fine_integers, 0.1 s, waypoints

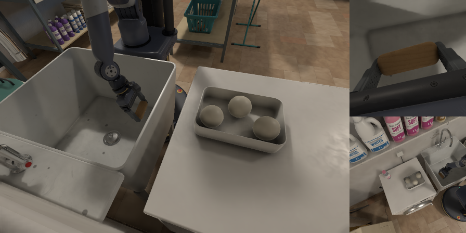R 433 179 168, -4 37 -93, 99 11 0, 94. Camera 829 489 732, -57 -22 -79, -31 95 -4
43288,17941,16838,-18893,-21178,-3648,9387

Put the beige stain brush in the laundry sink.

43730,17381,9390,-18890,-21160,-3790,8388
